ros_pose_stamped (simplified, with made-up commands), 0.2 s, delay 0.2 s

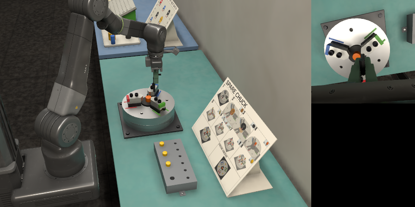R 480 316 233, 0 0 -100, -13 -99 0, 8. Base. Camera 195 -969 1051, 17 79 -59, 98 -22 0
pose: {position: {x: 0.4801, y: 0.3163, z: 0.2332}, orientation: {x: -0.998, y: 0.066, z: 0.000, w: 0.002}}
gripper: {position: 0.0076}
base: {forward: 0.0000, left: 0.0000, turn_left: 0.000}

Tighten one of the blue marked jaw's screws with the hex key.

pose: {position: {x: 0.4767, y: 0.3442, z: 0.2363}, orientation: {x: -0.936, y: -0.352, z: -0.001, w: 0.002}}
gripper: {position: 0.0000}
base: {forward: -0.0001, left: -0.0001, turn_left: 0.000}
